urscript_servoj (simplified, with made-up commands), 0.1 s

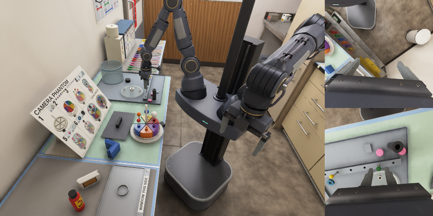R joints 40 7 -9 131 -26 29 24, 227 -412 73, 0 0 -100, 78 63 0, 34. L joints -17 5 -23 94 -18 80 -3, 397 323 307, 0 0 -100, 0 100 0, 110. Torso joints 574. Base. Camera 854 459 758, -52 -58 -63, -76 64 4
right: servoj([0.6967, 0.1306, -0.1518, 2.2884, -0.4547, 0.5033, 0.4194])
right: rq_move(176)
left: servoj([-0.3035, 0.0896, -0.4044, 1.6350, -0.3186, 1.3981, -0.0477])
left: rq_move(0)
set_torso([0.574])
set_base([0.000, 0.000, 0.0000])

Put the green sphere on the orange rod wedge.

right: servoj([0.7068, 0.1781, -0.1643, 2.2975, -0.4707, 0.4364, 0.4273])
right: rq_move(192)
